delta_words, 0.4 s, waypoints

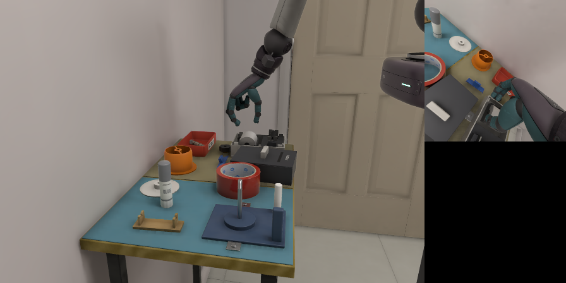R 97 261 972, 14 99 -3, -97 15 18, 40, tips 15 19 124, 24 74 126, 6 74 126, -10 41 63, -22 39 58. Camera 387, -1 32 95, 100 2 0

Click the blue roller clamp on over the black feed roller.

R left 77 down 39 near 39 tipnear 1 cw 2 tipright 7 open 1t500500500i500500500m500500500r500500503l501500502
